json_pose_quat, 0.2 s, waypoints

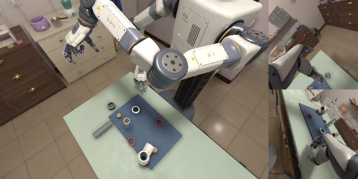R 355 -29 844, 0 1 -100, 50 87 1, 31, tips 15 23 124, 24 69 125, 7 70 125, -10 40 66, -22 39 60. L 620 -83 1162, 0 0 -100, -100 0 0, 96, tips 15 12 123, 24 -105 124, 6 -106 125, -10 -40 66, -21 -39 60. Base. Camera 592 414 1529, -20 -52 -83, -91 42 -4
{"right": {"position": [0.355, -0.029, 0.844], "rotation": [0.000, -0.260, -0.966, -0.003], "gripper": 0.031, "thumb": [0.015, 0.023, 0.124], "index": [0.024, 0.069, 0.125], "middle": [0.007, 0.070, 0.125], "ring": [-0.010, 0.040, 0.066], "little": [-0.022, 0.039, 0.060]}, "left": {"position": [0.620, -0.083, 1.162], "rotation": [0.000, 0.708, -0.707, -0.002], "gripper": 0.096, "thumb": [0.015, 0.012, 0.123], "index": [0.024, -0.105, 0.124], "middle": [0.006, -0.106, 0.125], "ring": [-0.010, -0.040, 0.066], "little": [-0.021, -0.039, 0.060]}, "base": [0.000, 0.000, 0.000]}

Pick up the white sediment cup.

{"right": {"gripper": 0.032, "thumb": [0.015, 0.024, 0.124], "index": [0.023, 0.070, 0.126], "little": [-0.021, 0.039, 0.059]}, "left": {"position": [0.619, -0.083, 1.163], "rotation": [0.000, 0.708, -0.707, 0.000], "index": [0.024, -0.106, 0.124], "ring": [-0.009, -0.040, 0.067], "little": [-0.021, -0.038, 0.061]}, "base": [0.000, 0.000, -0.128]}
